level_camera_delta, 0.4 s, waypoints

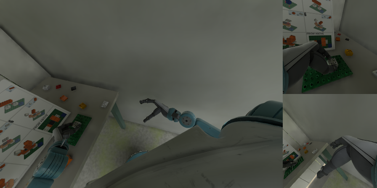R 12 482 230, -93 34 -17, -16 5 99, 96, tips 15 -12 123, 21 106 124, 4 106 125. L -369 528 164, 19 68 71, 97 1 -26, 15, tips 15 -25 124, 15 -66 125, 7 -45 63. Base. Camera 558, 0 81 58, 100 0 0

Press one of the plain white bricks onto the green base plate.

L498503502500500500485t502476492i504524491m500500500 B500500500
